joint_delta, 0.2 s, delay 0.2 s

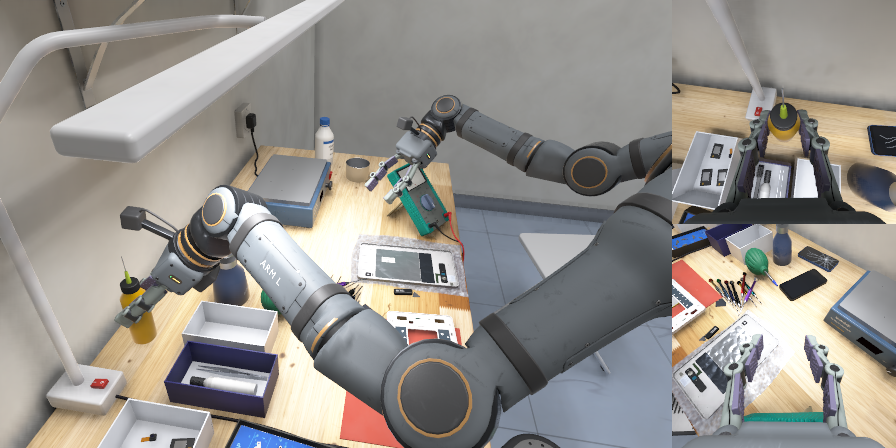R joints 47 -13 51 40 -88 103, 631 80 882, 2 77 -64, 100 -3 0, 56. L joints 12 53 86 17 -71 54, 553 630 890, 41 58 -71, 81 -58 0, 34. Torso joints 665. Camera 21 672 1344, 66 -51 -55, -59 -81 4

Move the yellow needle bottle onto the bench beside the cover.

R501500499500500500500 L409537705552462514496
